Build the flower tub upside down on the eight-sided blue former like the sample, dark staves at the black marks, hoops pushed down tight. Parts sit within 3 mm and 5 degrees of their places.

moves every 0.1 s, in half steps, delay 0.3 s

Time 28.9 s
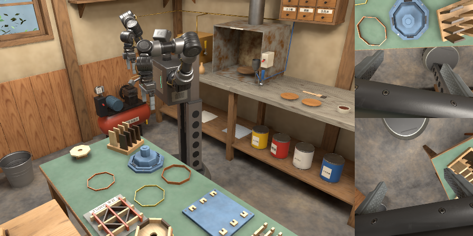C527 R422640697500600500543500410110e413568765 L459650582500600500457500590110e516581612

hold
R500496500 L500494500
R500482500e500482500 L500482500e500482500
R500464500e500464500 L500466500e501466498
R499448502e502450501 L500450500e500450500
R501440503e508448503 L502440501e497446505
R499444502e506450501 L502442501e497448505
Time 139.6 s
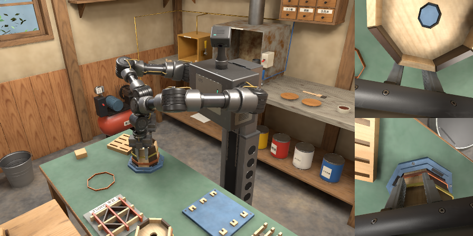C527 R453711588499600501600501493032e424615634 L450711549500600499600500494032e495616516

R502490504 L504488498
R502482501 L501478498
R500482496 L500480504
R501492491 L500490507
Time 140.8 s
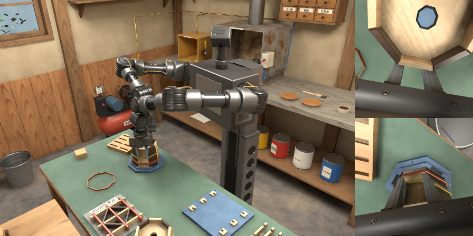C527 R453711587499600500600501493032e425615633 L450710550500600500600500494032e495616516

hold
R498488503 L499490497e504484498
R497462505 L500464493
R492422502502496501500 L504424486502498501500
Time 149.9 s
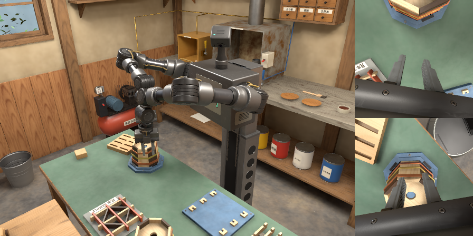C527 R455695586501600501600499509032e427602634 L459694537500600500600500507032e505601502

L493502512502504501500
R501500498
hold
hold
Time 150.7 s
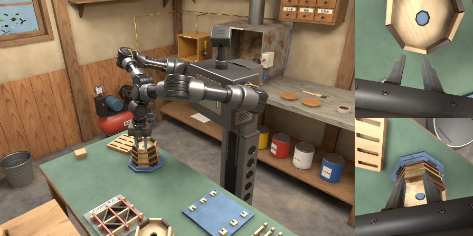C527 R452695587500600500600500494032e427602637 L450695550500600500600500494032e498603517

R499518497 L500524500
R500514496 L501518503
R501514498 L501512503
R500514500 L501510503
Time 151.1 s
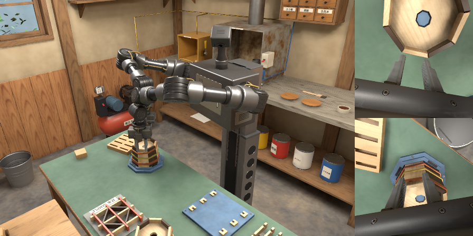C527 R452698587500600500600500494032e426605636 L450700550500600500600500494032e497607517

R502516501 L500508500
R500516500 L500508500
R499522502 L500510500
R499526502 L499512502
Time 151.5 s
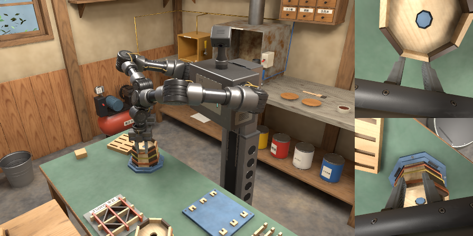C527 R453701587500600500600500494032e426607635 L450703551500600500600500494032e496608517

R499522502 L497510501
hold
L499508502
hold
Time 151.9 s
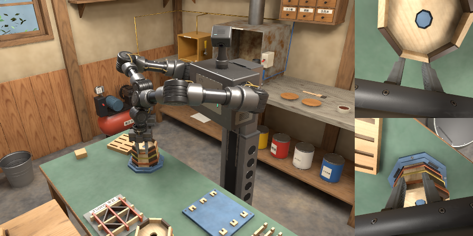C527 R453702587501600499600499494032e425608636 L450703551500600500600500494032e496609517

hold
R499518502 L499510502
R497520501 L499512502
hold
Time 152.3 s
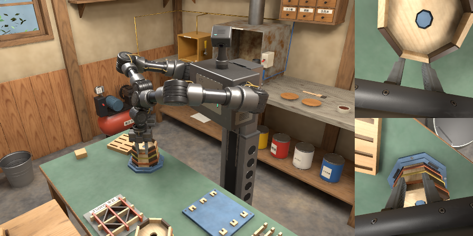C527 R453703587501600499600499494032e425609636 L450703551500600500600500494032e496609517

hold
R498502503 L498492499
R500482507502500501511 L500470496500500500514
R508452517e510454514 L521438492
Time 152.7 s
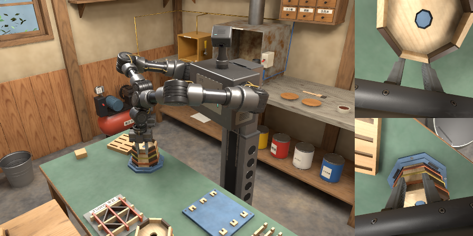C527 R453703587501600499600499494032e425609636 L451704551500600500600500494032e496609517

R521424527501500503537 L552418492500500500535
R540418541 L586420494
R551430550502500501530 L600436494500500500519e545442443
R546450547 L589458494e539456451
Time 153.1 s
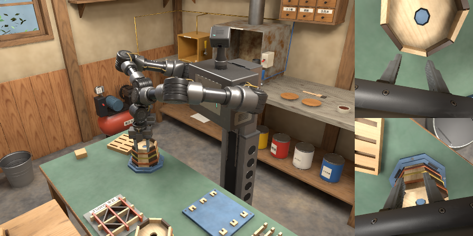C527 R453698589501600500600499494043e426606637 L452697550500600500600500494053e498605516

R531468533 L561474496
R517486518 L533488499
hold
R502500501500500500500
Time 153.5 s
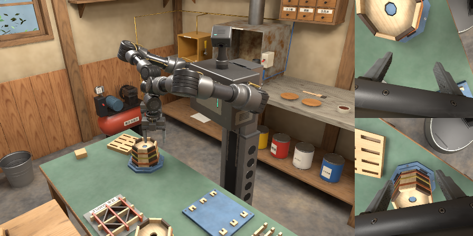C527 R462685598500600500600500494080e429593644 L470685549499600500600501494079e507593504

hold
hold
hold
hold
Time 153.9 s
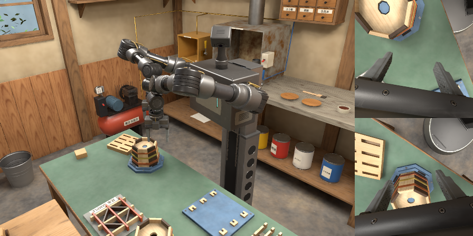C527 R463684599500600500600500494080e429593644 L472684549500600500600500494079e508592503

hold
hold
hold
hold
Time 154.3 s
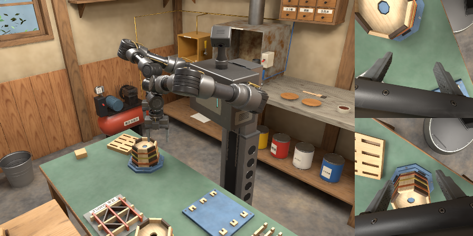C527 R463684599500600500600500494080e429592644 L472684549500600500600500494079e508593503

hold
hold
hold
hold
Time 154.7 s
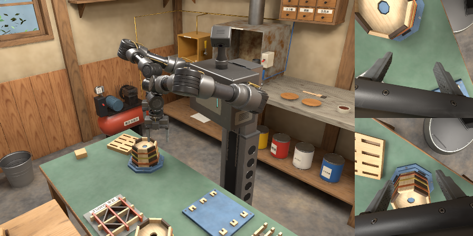C527 R463684599500600500600500494080e429593644 L472684549500600500600500494079e507593503

done
